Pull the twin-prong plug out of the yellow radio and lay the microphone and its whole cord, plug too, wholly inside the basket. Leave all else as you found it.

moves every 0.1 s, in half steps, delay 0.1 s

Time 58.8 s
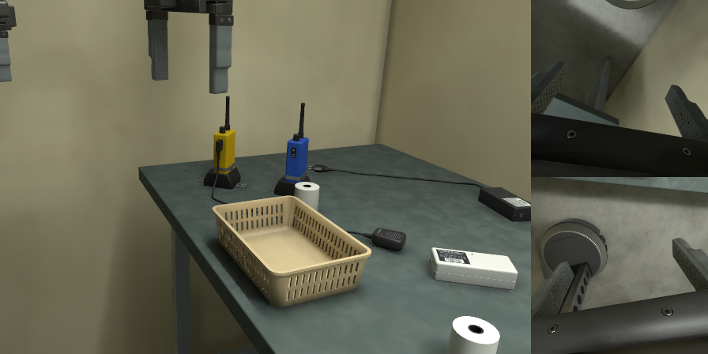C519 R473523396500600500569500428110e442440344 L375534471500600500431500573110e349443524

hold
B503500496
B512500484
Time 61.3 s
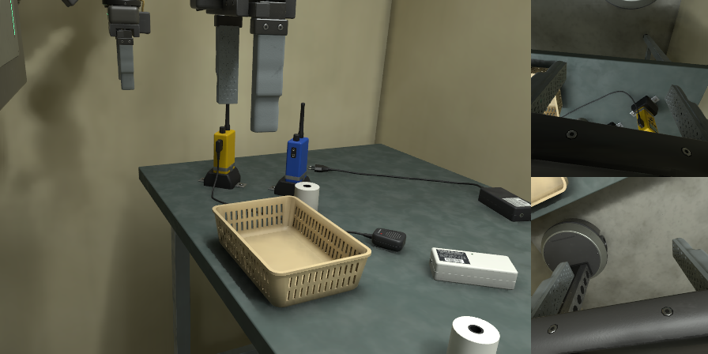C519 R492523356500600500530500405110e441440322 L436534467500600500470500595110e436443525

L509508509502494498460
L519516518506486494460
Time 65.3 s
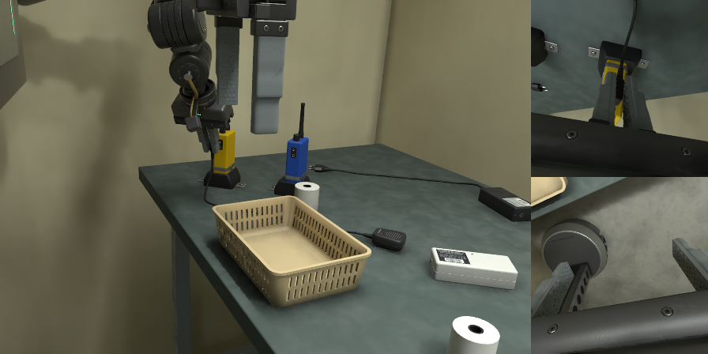C519 R492524355500600500530500405110e441440322 L472569496514588546404500528009e448465507

L496414498e467416491
L496432496
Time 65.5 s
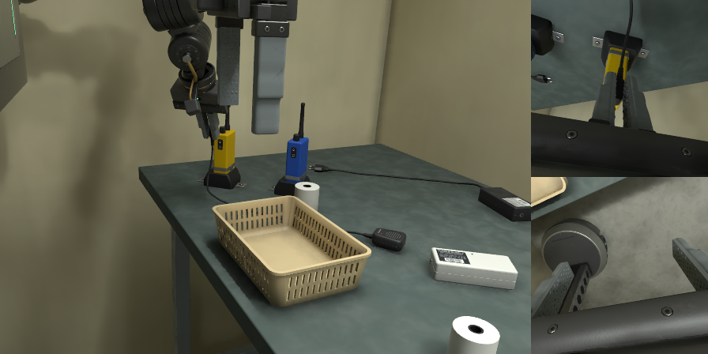C519 R492523356500600500530500405110e441440322 L472560496514588546404500528009e444456506

L498458496
L500480498
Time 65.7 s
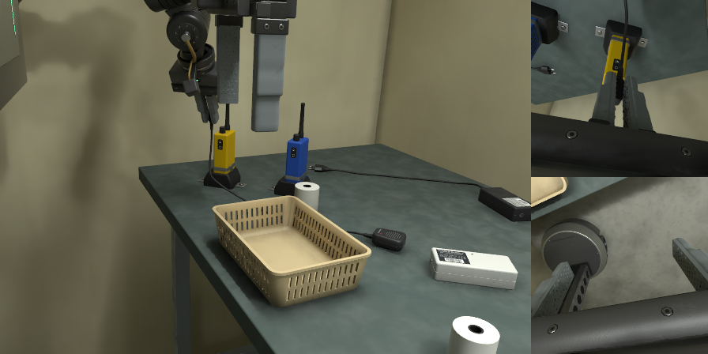C519 R491523356500600500530500405110e441440322 L471554496514588545404500528009e442452506

L502494502
hold
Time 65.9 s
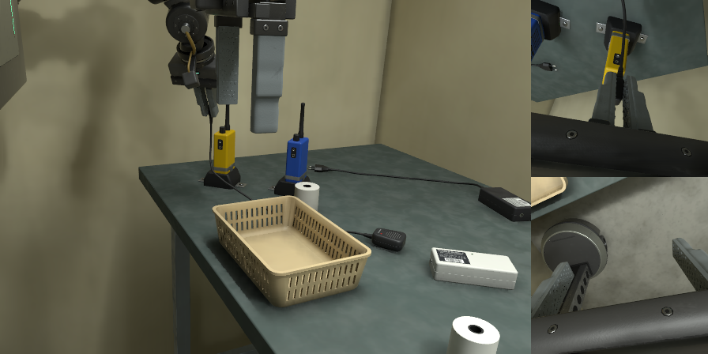C519 R492523356500600500530500405110e441440322 L471552496514588546404500528009e442451506

hold
hold
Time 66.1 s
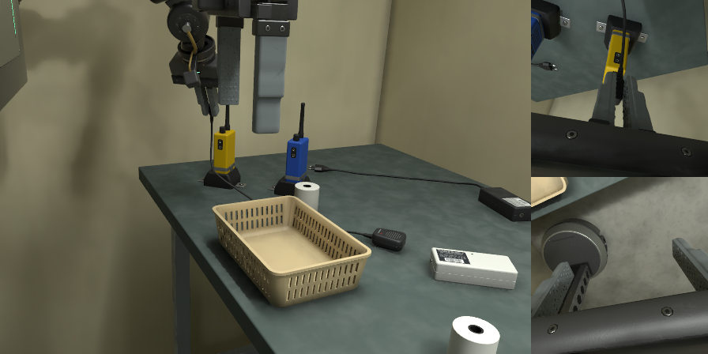C519 R492523356500600500530500405110e441440322 L471552496513588546404500528009e442451506

B501500498
B506500488
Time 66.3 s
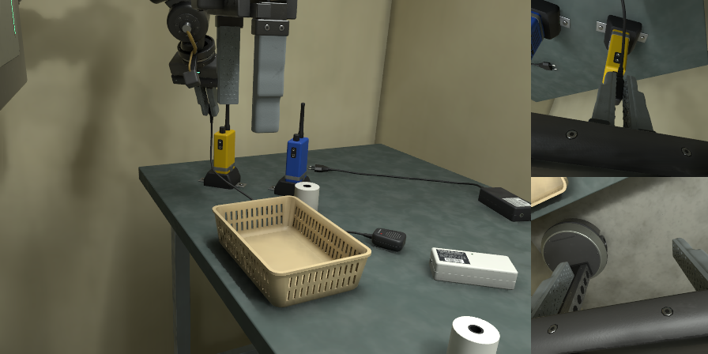C519 R492523356500600500530500405110e441440322 L471552496514588546404500528009e442451506

B515500472
R502502498 L502500496 B523499457
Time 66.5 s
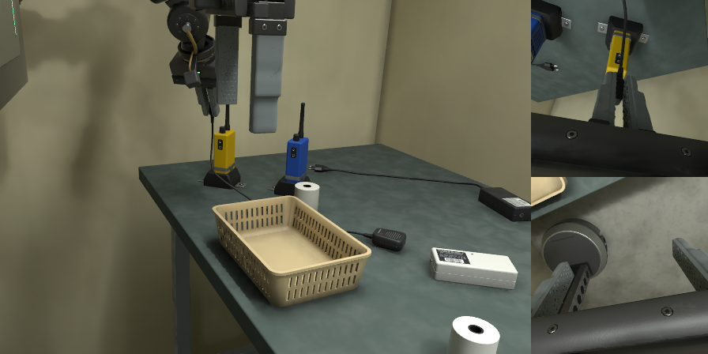C519 R490523353500600499527499404110e438440319 L474552493515588545405500531009e448451503

R504504494 B529499449
B533499443
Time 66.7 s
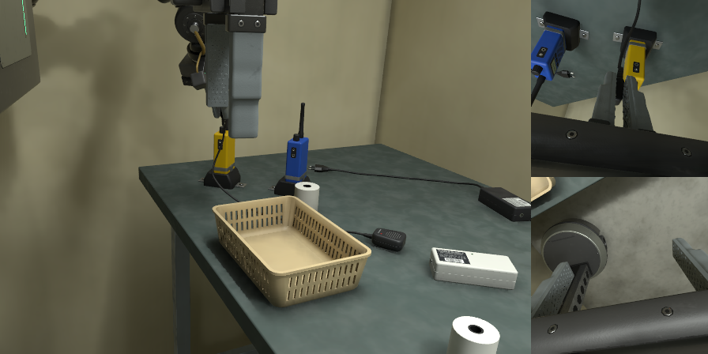C519 R487523344500600499519499402110e433440314 L483552485519588544408500539009e458451497

B536499437
R498498502 L500500500 B536499434
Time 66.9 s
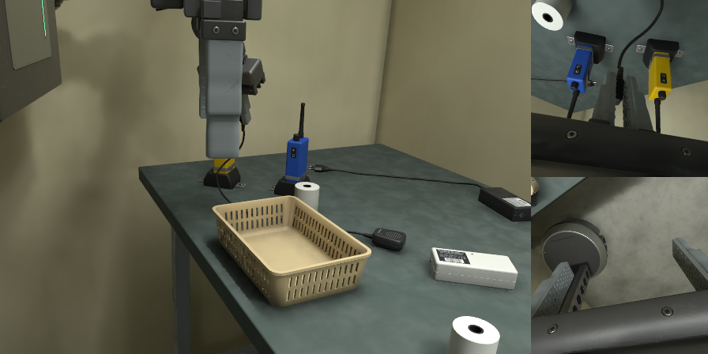C519 R485524333500600500511500401110e427440310 L494552475522588542412500547009e470451489

B533499438
B528499446
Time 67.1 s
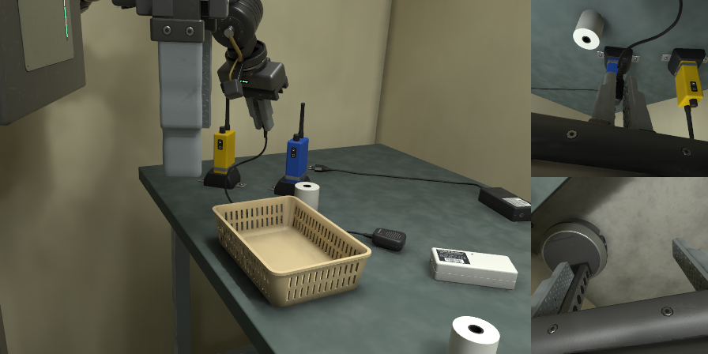C519 R481523324500600500501500400110e421440306 L504552464526588540417500555009e481452480

B522500457
L498498504 B514500474
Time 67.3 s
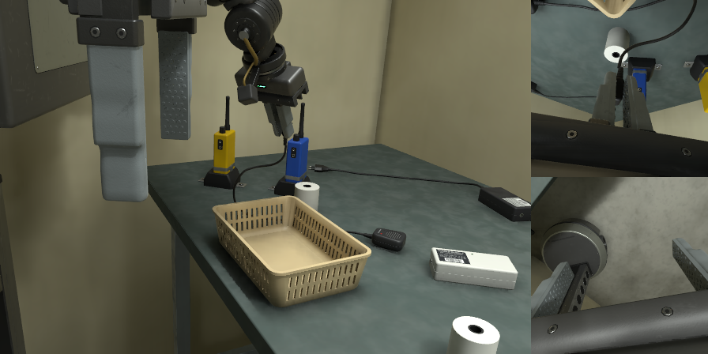C519 R477524316500600500493500400110e417440303 L511552453529588538421500562009e488452473

R498496506
R499496508 L497498510
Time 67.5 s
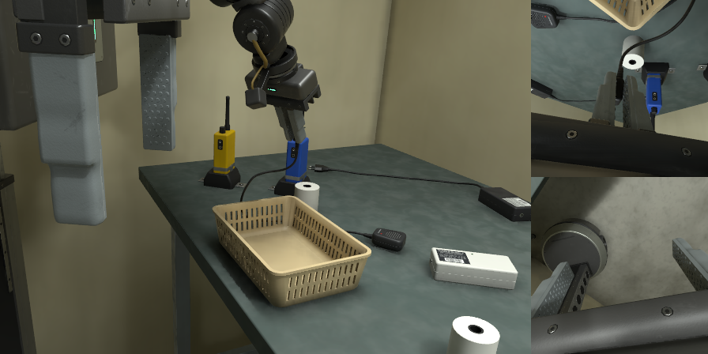C519 R476524313500600500490500401110e416440303 L513552450530588537423500564009e490452471

hold
hold
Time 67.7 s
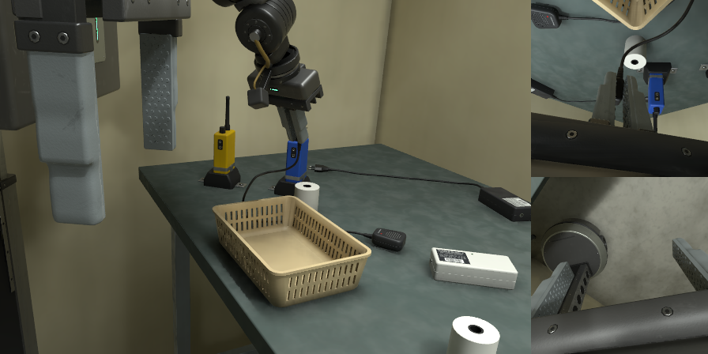C519 R477523314500600500490500400110e416440303 L513552451530588537423500564009e490451472

L500500496
R502502498
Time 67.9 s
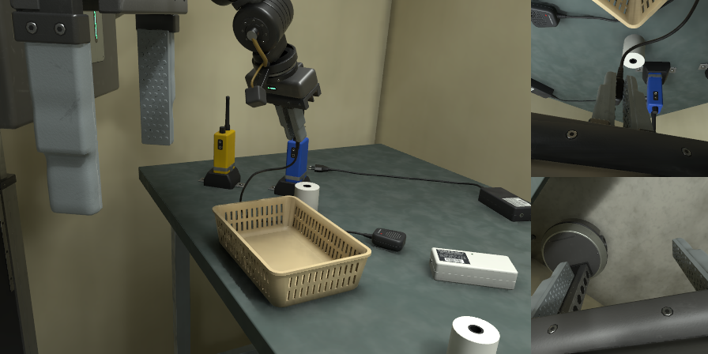C519 R476523314500600500490500400110e416440303 L513552451531588536423500564009e490451471

hold
hold
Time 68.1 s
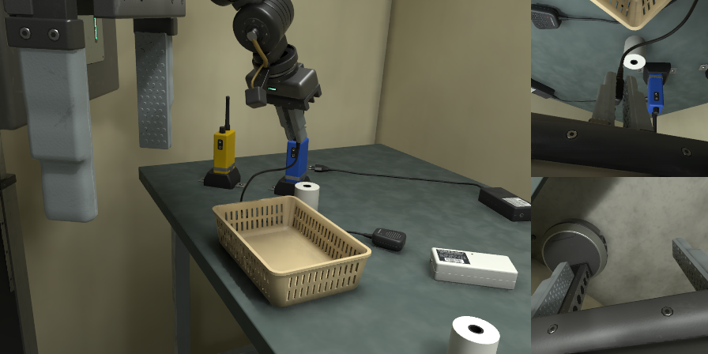C519 R476524313500600500490500401110e416440303 L513552450530588537423500564009e490451471

hold
hold
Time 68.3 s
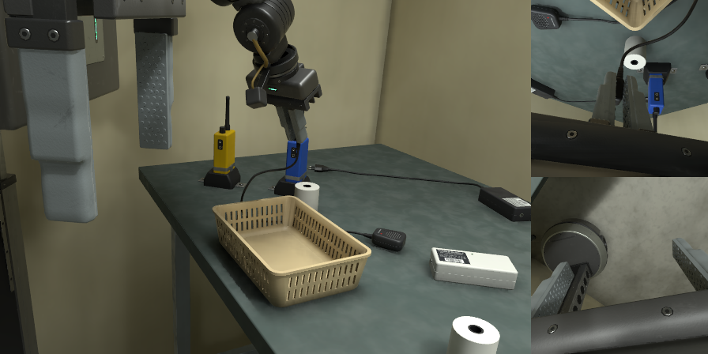C519 R476523314500600500490500401110e416440303 L513552450531588537423500564009e490451471

hold
L498504494496494502500
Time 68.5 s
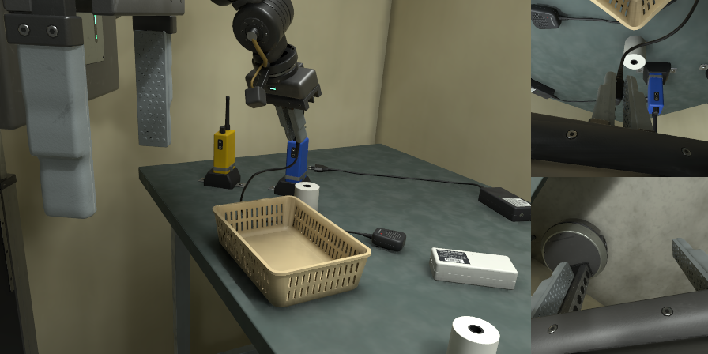C519 R476523314500600500490500401110e416440303 L513552450531588536423500564009e490451471

L495508488490488501500
L491512481482480503500
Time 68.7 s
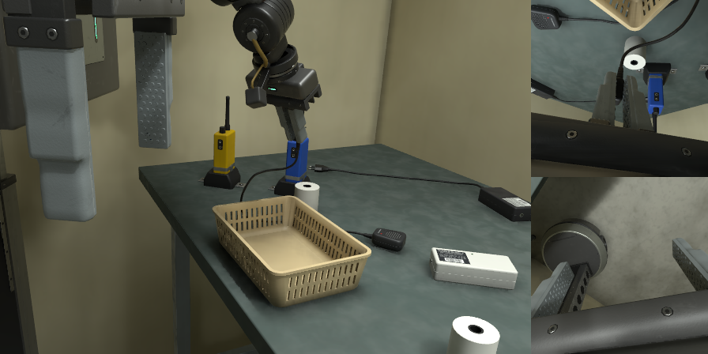C519 R476524313500600500490500401110e416440303 L513553449529589536422501562009e491452472

L490514477478474502500
L488514473474470504500
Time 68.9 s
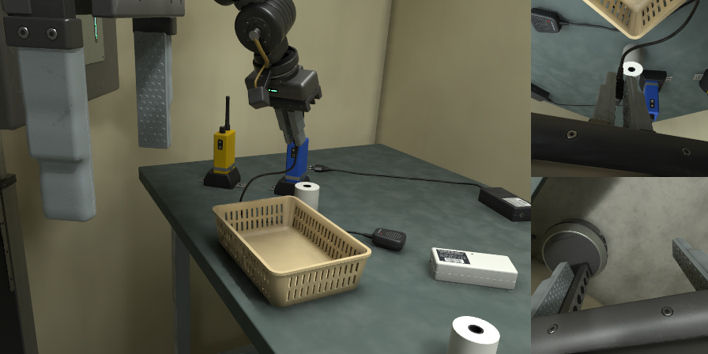C519 R476523313500600500490500401110e416440303 L512554447526591532417504556009e493453474

L488516471474470504500
L488516469474470504500
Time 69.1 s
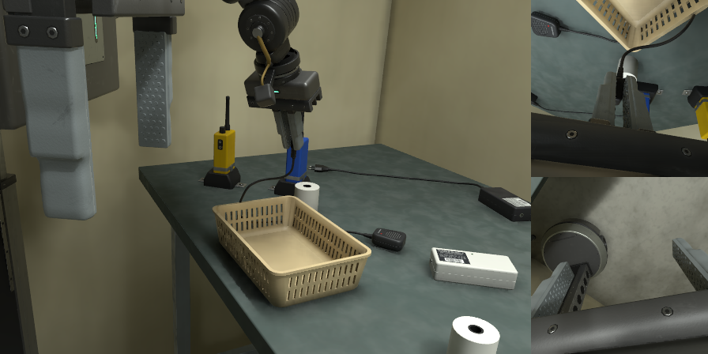C519 R476523313500600500490500401110e416440303 L510555445522594526412507546009e495455477

L488516471476470502500
L488516471476470502500
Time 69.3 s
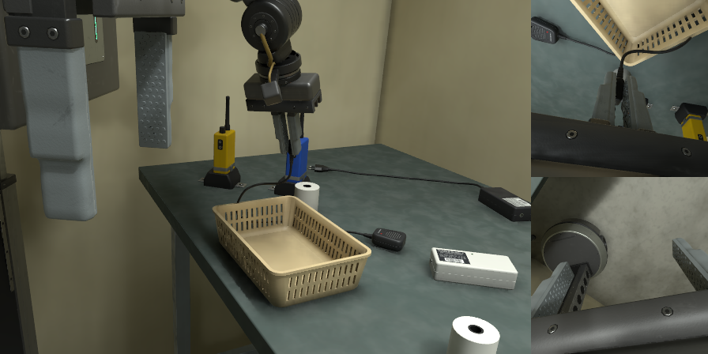C519 R476523313500600500490500401110e416440303 L509557441518596520407510536009e497457479

L488514471474472504500
L488514471474472504500
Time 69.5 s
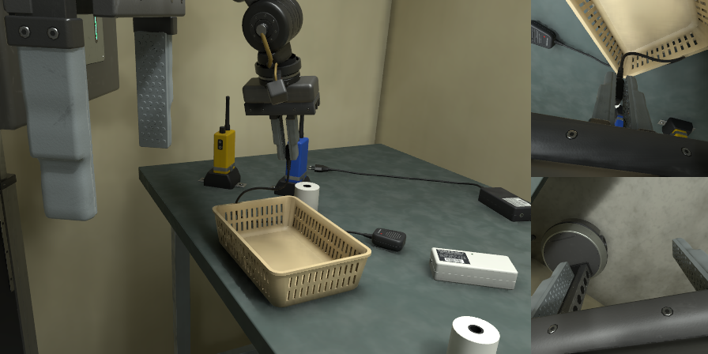C519 R476523313500600500490500401110e416440303 L508559439516598514404512525009e499459482

L490514471474470504500
L490516471476470504500
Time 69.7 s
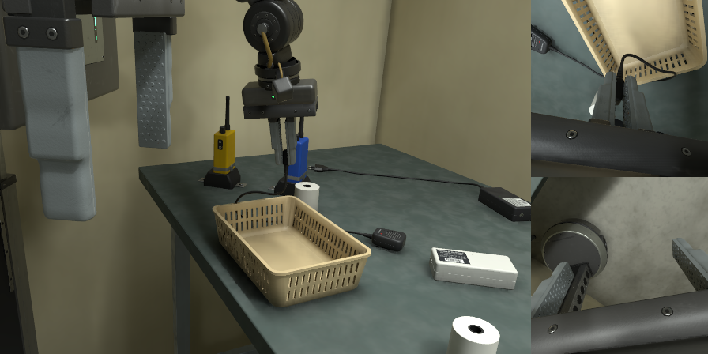C519 R476523313500600500490500401110e416440303 L507560436513599506402512515009e500462485

L490514469476472504500
L490514469476472502500
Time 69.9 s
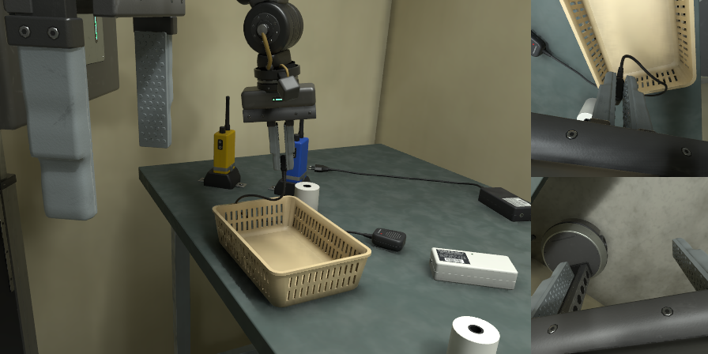C519 R476523314500600500490500401110e416440303 L506562433511599499401511503009e502465488

L490514469474470502500
L490514471474470502500
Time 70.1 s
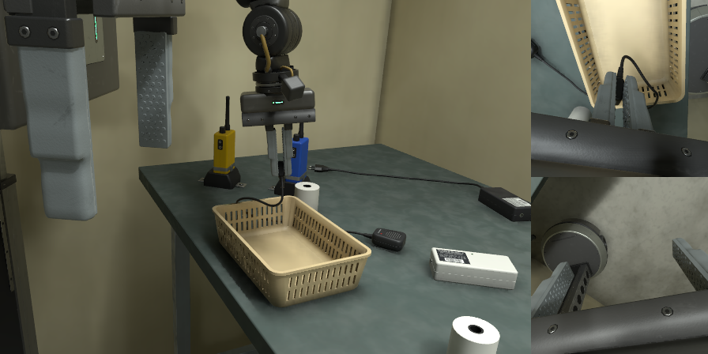C519 R476523313500600500490500401110e416440303 L505563429511599492401510492009e504468490

L492514473474470504500
L494516475474472504500
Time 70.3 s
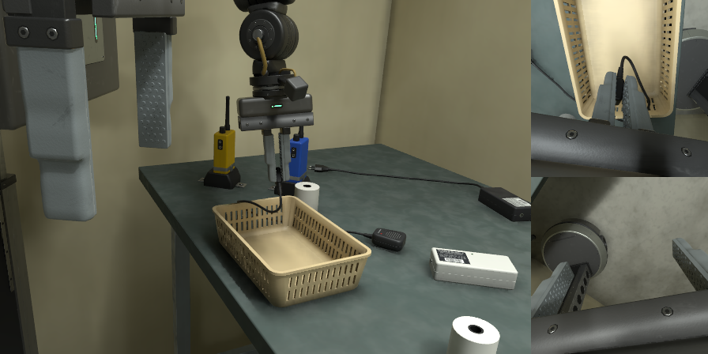C519 R476523313500600500490500401110e416440303 L504564427511598484402508481009e505471493

L494518475476472504500
L494526477478476502500
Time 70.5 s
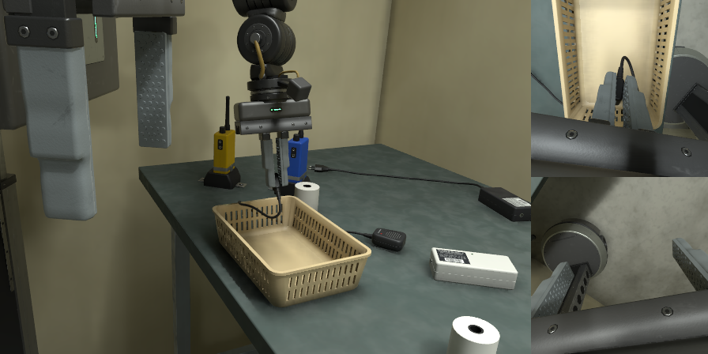C519 R476523314500600500490500401110e416440303 L504566424512596476404505471009e506475496

L494538479484480501500
L495564486490488501500e507552492
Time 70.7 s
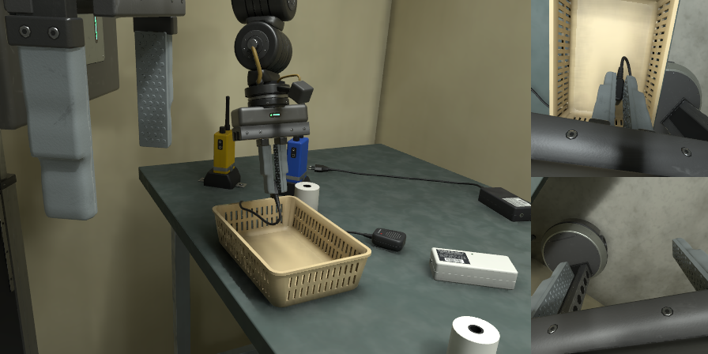C519 R476523314500600500490500401110e416440303 L503569422513595471407501463009e507480497

L497582492e505562484
L498580496
